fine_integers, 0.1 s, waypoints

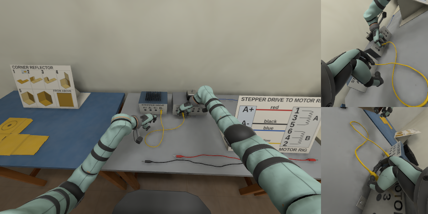R 584 -123 38, 0 0 -100, 1 100 0, 1, tips 16 29 90, 18 47 91, 5 38 53. L 457 65 104, 23 -18 -96, -75 60 -30, 14, tips 14 -21 90, 15 -58 91, 5 -37 62. Base. Camera 107 3 598, 70 3 -71, 4 -100 0
58409,-12288,3789,161,31388,-22,143,1618,2859,8972,1759,4749,9104,522,3776,5316,45675,6494,10429,-12923,26869,-4054,1401,1418,-2053,9012,1453,-5764,9139,504,-3665,6225,0,0,0

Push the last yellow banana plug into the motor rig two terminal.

58649,-12349,3760,-71,31418,-42,0,1748,3677,8582,1673,4041,8719,522,3778,5307,45574,6481,10380,-13089,26829,-3951,1410,1417,-2038,9012,1454,-5720,9133,501,-3681,6173,3,1,2
